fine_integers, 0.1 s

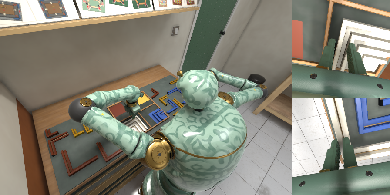R 279 -435 63, 0 0 -100, 100 1 0, 9. L 414 135 73, 0 -1 -100, -100 -1 0, 24. Base. Camera -29 414 773, 53 -46 -71, -60 -80 7
27859,-43503,6265,-22123,-22302,-91,893,41354,13525,7282,22320,-22071,124,2397,0,0,0

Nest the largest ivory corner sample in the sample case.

29003,-42137,7421,-21628,-22775,-88,0,41905,14759,8443,23220,-21038,222,2393,6,0,-1
